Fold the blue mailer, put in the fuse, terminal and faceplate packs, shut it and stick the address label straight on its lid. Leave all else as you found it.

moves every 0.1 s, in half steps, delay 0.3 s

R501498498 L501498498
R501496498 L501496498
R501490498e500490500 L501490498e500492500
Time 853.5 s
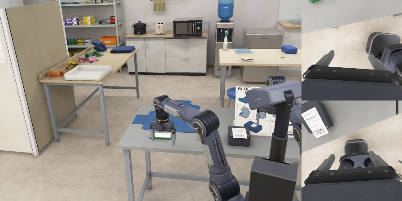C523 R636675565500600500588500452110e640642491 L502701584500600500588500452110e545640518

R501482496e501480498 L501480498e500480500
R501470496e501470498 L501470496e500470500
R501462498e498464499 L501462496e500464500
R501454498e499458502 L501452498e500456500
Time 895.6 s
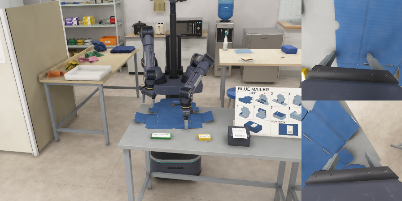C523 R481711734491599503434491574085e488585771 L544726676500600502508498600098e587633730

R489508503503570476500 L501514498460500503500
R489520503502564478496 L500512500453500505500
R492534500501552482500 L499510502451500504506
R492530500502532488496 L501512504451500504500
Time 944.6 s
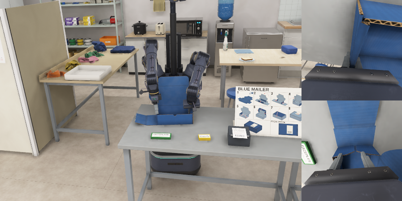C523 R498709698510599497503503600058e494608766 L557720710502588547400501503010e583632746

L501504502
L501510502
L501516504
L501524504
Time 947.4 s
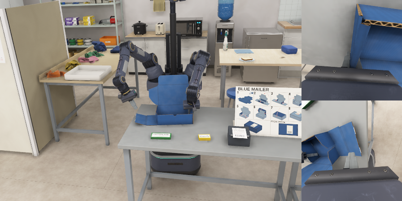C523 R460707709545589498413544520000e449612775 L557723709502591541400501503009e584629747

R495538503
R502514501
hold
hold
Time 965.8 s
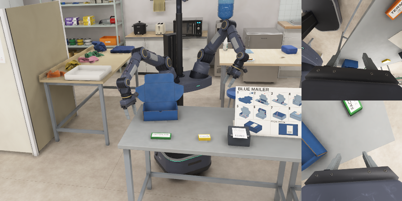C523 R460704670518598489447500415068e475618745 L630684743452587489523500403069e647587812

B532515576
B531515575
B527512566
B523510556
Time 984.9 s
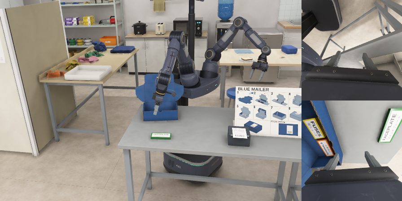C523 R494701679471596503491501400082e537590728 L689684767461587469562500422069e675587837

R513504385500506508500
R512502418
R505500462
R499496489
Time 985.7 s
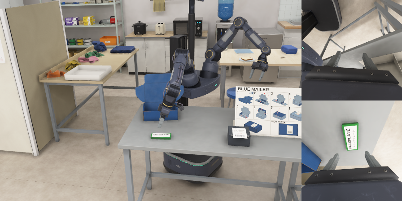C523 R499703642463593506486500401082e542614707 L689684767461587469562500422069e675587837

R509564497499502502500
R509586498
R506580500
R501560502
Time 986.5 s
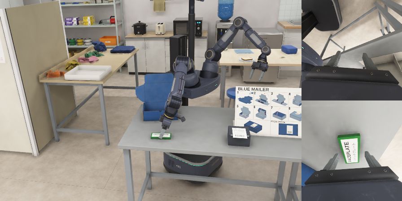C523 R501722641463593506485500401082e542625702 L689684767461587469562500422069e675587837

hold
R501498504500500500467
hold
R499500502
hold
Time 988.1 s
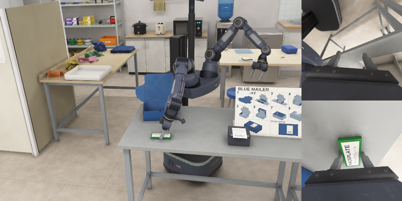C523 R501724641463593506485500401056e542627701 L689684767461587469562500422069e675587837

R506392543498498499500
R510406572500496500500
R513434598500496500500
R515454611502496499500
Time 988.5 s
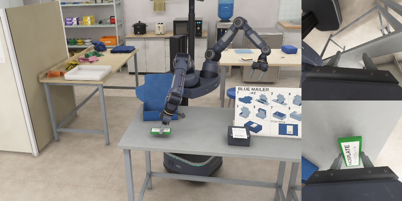C523 R501713643463593505485500401056e542621703 L689684767461587469562500422069e675587837

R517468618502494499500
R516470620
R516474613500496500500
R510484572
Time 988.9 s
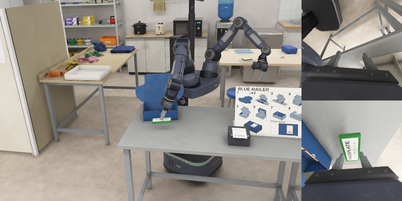C523 R504700662463593504489500401048e544599717 L689684767461587469562500422069e675587837

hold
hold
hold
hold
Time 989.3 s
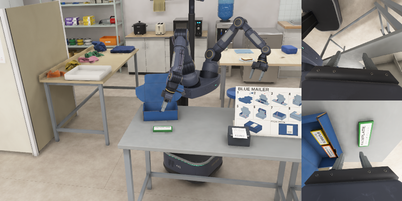C523 R506696681463593502491499400048e544586731 L689684767461587469562500422069e675587837

R496516470500500500534
R494532438
R491544418
R492544422
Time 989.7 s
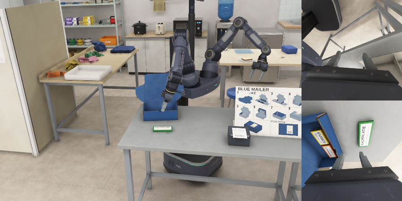C523 R506697680463593503491500400048e544586731 L689684767461587469562500422069e675587837

R493554452
R497564482
R500570500
R501564502
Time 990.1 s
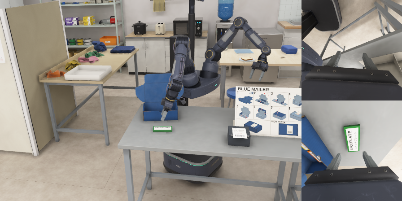C523 R505706664463593504491500400076e544597719 L689684767461587469562500422069e675587837

R501552504
R499534502
R499518502
R499510502500500500467
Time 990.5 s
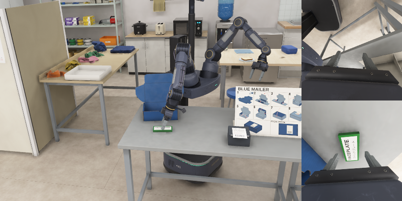C523 R505720663463593503491500400082e544606711 L689684767461587469562500422069e675587837

R499504502
hold
hold
hold
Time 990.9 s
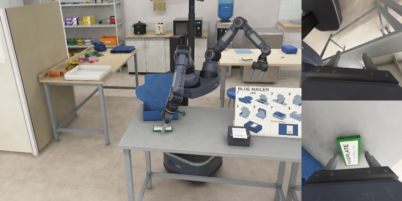C523 R505724663462593504491500400082e544609709 L689684767461587469562500422069e675587837

hold
hold
hold
R501498502500500500493
hold
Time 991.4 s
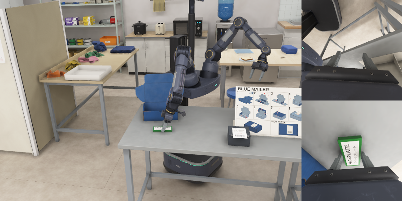C523 R505724663462593504491500400056e544610709 L689684767461587469562500422069e675587837

R501490504
R500450508
R501404519
R505388545
R511402574500498500500
R515426598500496500500
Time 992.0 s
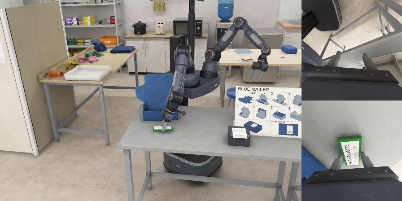C523 R505721664462593504491500400056e545607710 L689684767461587469562500422069e675587837

R518444614
R518458622501496498500
R516466622502496499500
R512494622502496501500
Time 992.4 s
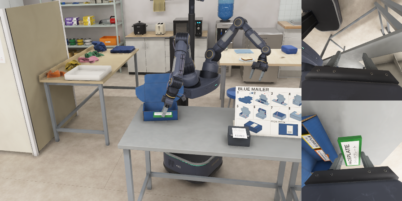C523 R507701677462593502493499400056e545589727 L689684767461587469562500422069e675587837

R509522615502496501500
R507526581
R504514543
R502504515500500500500
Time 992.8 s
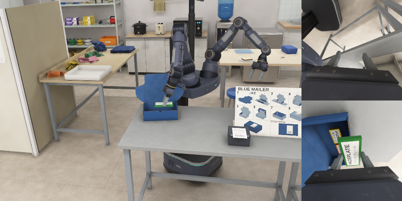C523 R510695701463593501496500400056e542578746 L689684767461587469562500422069e675587837

hold
hold
hold
hold
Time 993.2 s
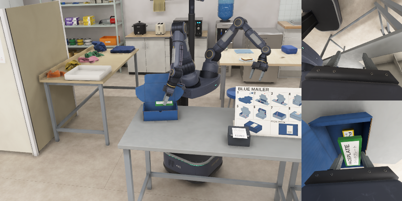C523 R511699712463593501497500400056e542577749 L689684767461587469562500422069e675587837

hold
R498498501
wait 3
R491526510
R485556514
R488574513
R496568505
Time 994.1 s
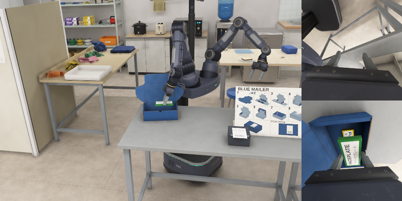C523 R511699712463593501497500400056e542577749 L689684767461587469562500422069e675587837

R499554504
R501534502
R499520502
R499512502500500500514
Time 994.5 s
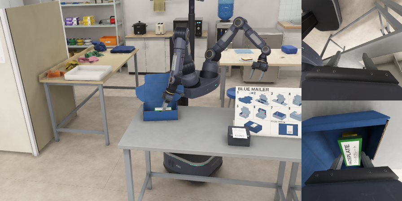C523 R509714713463593501497500400056e545584734 L689684767461587469562500422069e675587837

hold
R499502502
hold
hold
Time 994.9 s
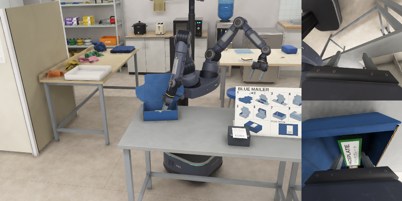C523 R509718713463593501497500400056e547588728 L689684767461587469562500422069e675587837

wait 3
R498500501499500498500
R482502503498500491500
R463504504499500483500e435500522
R451506504500500479500e417502532
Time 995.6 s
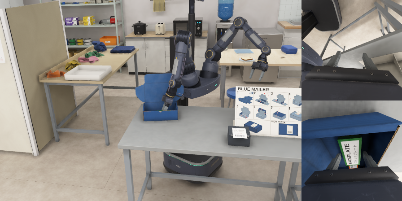C523 R509718713463593501497500400070e547588727 L689684767461587469562500422069e675587837

R451506502499500477500e417506534
R451506504499500477500e421508535
R446506505499498477500e423514535
R444510506499498475500e420522537
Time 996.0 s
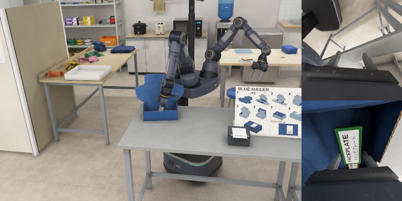C523 R501719714474596501497500400070e536588731 L689684767461587469562500422069e675587837

R443516504498500472500e422530531
R447520503497500474470
R466516502
R486506504
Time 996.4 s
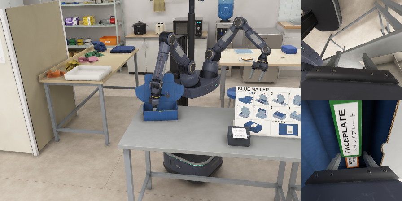C523 R492721714488599501497501400070e520591738 L689684767461587469562500422069e675587837

R499500502500500500500
hold
hold
R501498504 L501498504
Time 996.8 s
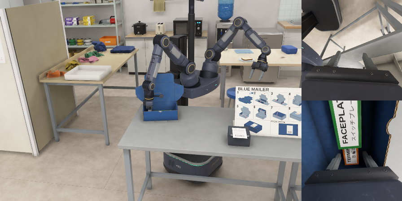C523 R485724714500600500497500400062e511596741 L689684767461587469562500422069e675587837

R507498504 L511498518500498500500
R512498503 L523500534500494500500
R516498501 L531500543500492500500
R515498500500500500525 L531500543500492500500
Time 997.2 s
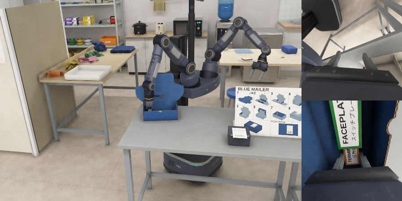C523 R485724714500600500497500400044e511596741 L689684767461587469562500422069e675587837

R510498501 L531498543500494500500
L529498542500494500500
L529498542500492500500
L529500542498492499500
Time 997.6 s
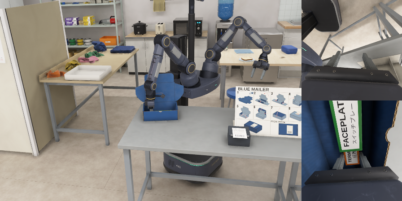C523 R488724714500600500497500400045e512596740 L695684775462587467566500425069e676586841

L529500542498492499500
R499492502 L529500542500494500500
R499454502 L530500540500494500500
R498412499 L530498538500494500500
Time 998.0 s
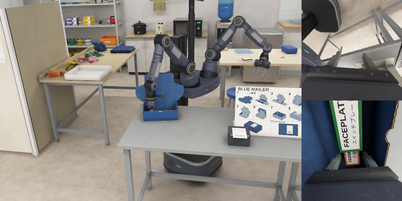C523 R488724714500600500497500400069e512595740 L701684784464587465570500428069e676586846

R494388498 L519498527
R489390495501504498500 L507498512500498500500
R481416492501526496500 L499500504
R474442488504550495500
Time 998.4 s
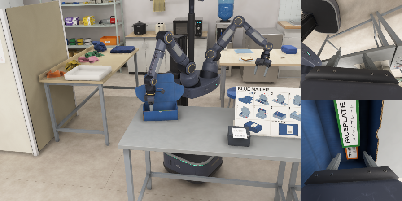C523 R488713714500600500497500400069e517590744 L707684791466587463573500432069e676586849

R470462487506568493500
R469470486507574492500
R465474485507576492500
R461472484506576493500
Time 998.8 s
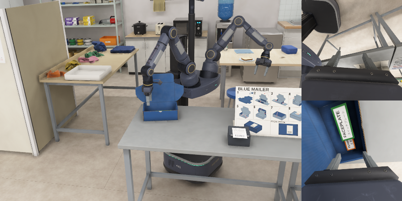C523 R484697712502600501474502403069e524583749 L707684792466587463573500432069e676586850

R461474484506574493500
R461474484506576493500
R461476484506576493500
R463474485506574493500
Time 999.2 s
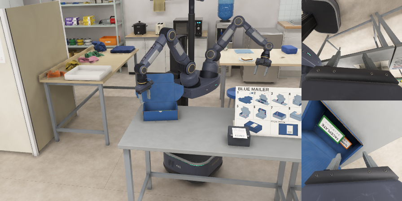C523 R477691708509600503429508430069e522586746 L707684792466587463573500432069e676586850

R461474484506574493500
R465476485506570493500
R477484493504544495500
R490494499501518498500
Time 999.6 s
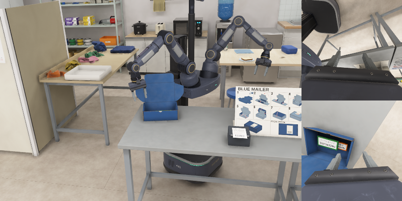C523 R469686705515599502404515477069e518590743 L707684792466587463573500432069e677586850

hold
hold
R501498502
R504498499 B499500499
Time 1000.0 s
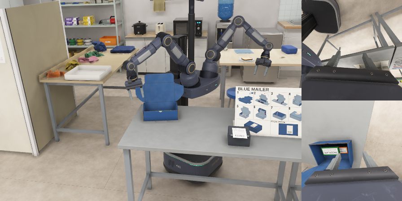C523 R465684703518598499402518504069e515593741 L707684792466587463573500432069e676586850

R510498495500498500500 B498499497
R517500491500496500500 B497498495
R522500488 B496498493
R528498483500496500500 B495497491
R535496479500494500500 B494497488
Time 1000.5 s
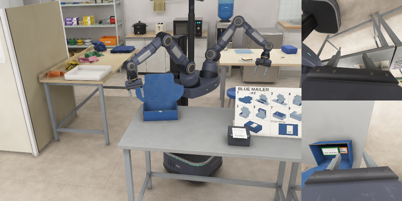C523 R465683703518598500402518503069e515593741 L707684791466587463573500431069e676586850

R541498475500494500500e513490504 B492496486
R546500472500494500500 B491496485
R551498469498492499500 B490495483
R556500465498492499500 L499498502 B490495481
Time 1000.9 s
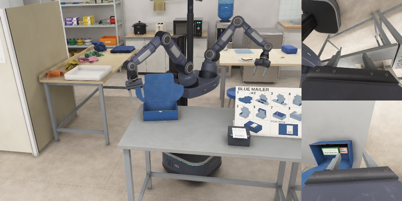C523 R466683702517598500402517503069e513591743 L703684788465587465571500429069e675586848

R561500462500492500500 B489494479
R566498461500492500500 B488494478
R569498458500490500500 B487493478
R571498458500490500500 B486493477
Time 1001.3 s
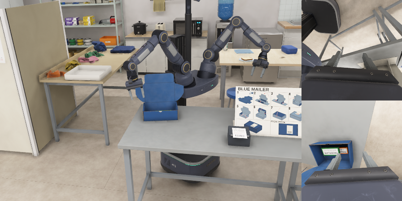C523 R466684702517598499402517503069e508589747 L697684783463587466567500426069e671586845

R574498453500490500500 B486493476
R574498453500490500500 B486493474
R578498454500488500500 B486493474
R578498454499488498500 B485493475
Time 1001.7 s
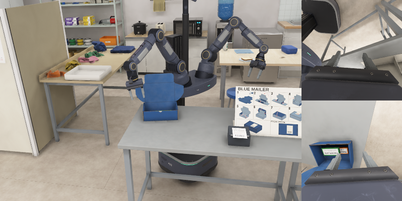C523 R466684702517599500401517502069e502587752 L688684778461587469562500422069e667586840

R576498454499490498500 B485493475
R576498454500490500500 B485493474
R576500454500490500500 B486493474
R576500454500490500500 B486493475
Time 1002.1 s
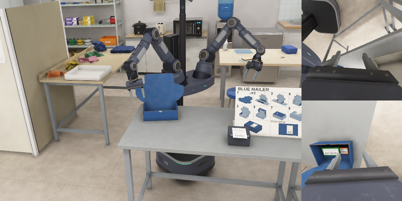C523 R467684701517598500402517502069e494586758 L679684772459587471557500418069e661586836

R573498457500490500500 B487493476
R571498458500490500500 B487493477
R566498461498490499500 B488494478
R563498463498492499500 B488494480
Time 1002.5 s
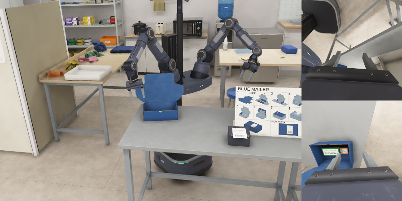C523 R467684701517598500402517502069e486587763 L668684767457587475550500414069e655586832

R556496467500492500500 B489495481
R553498470500492500500e501510484 B490495483
R545498474500494500500 B491496484
R542498477498494499500 B492496486
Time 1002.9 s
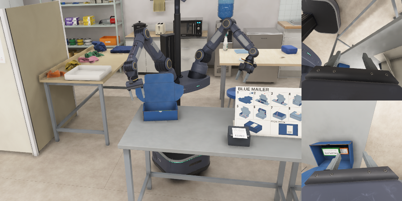C523 R467684701517598500402517501069e478588766 L658684763455587477545500411069e650586829

R535498479 B493497488
R530498484500496500500 B495497491
R523498486 B496498492
R517498491500498500500 B497498494
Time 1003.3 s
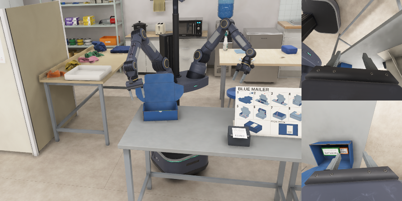C523 R467684701517598500402517501069e472589769 L652684761454587479541500409069e646586827

R509498497
R500498508
R497498512500502500500 B499499499
R502498509 B499498497
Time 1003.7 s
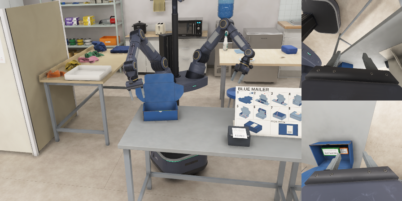C523 R467684701517598500402517502069e469590770 L649684760454587480539500408069e644586826

R512498502500500500500 B499497494
R522500496500498500500 B500496492
R529500492500496500500 B499495491
R534498491500494500500 B499494489
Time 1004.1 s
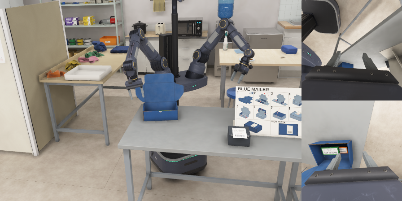C523 R465683703517599500402517503069e468589771 L648684760454587480539500408069e643586826

R538498491498494499500 B499494487
R545498490498494499500 B499492485
R552500488500494500500 B498491484
R556498487500492500500 B498490482
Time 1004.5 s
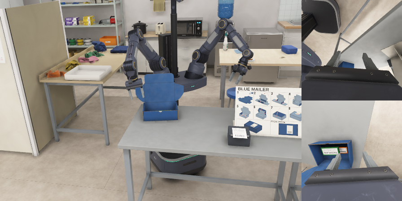C523 R466683703517599500402517503069e466589772 L643684756453587482536500407069e641586823

R558498486500492500500 B498490481
R563498483500492500500 B498489480
R568498483500492500500 B497489478
R570498483500492500500 B497488477
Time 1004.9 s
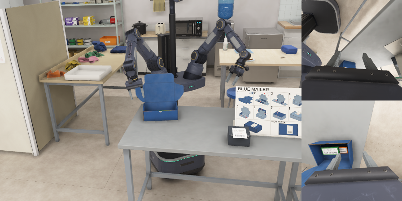C523 R466684703517599499402517502069e461589773 L635684751453587484531500405069e637586818

R572498484500490500500 B497487476
R575498481499490498500 B498486475
R575500481499490498500 B498487475
R579498480500490500500 B497486474
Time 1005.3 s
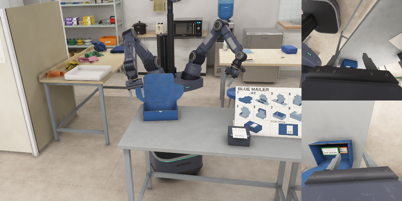C523 R466684703517599500401517503069e455590773 L625684745452587487526500403069e630586812

R580498482500490500500 B497486474
R579498482500490500500 B497486474
R577500481500490500500e516512467 B497487475
R581498480500490500500 B497486474
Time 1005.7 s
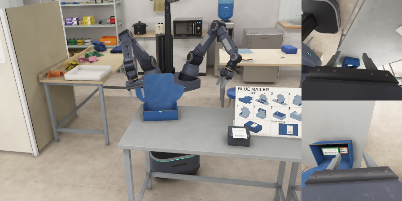C523 R466684703517599500402517503069e449591773 L612684738451587491518500402069e622586805

R577496481498490499500 B497487474
R574498482498490499500 B497487475
R572498482500490500500 B497488476
R568498483500490500500 B498488478
